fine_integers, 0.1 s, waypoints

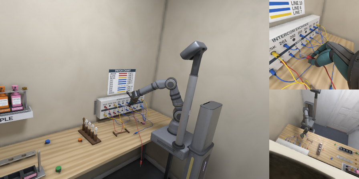R 522 134 230, 56 21 -80, 16 -98 -15, 1, tips 14 30 104, 13 51 105, 6 38 52. Base. Camera -492 1087 777, 69 -68 -26, -68 -73 11
52222,13386,22954,-28084,-1595,-8948,147,1367,3004,10438,1325,5055,10525,563,3768,5229,0,0,0

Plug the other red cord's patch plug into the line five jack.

54614,11019,18178,-28092,-1496,-8909,0,1472,4548,9890,1558,3554,9902,554,3787,5268,5,-57,-1
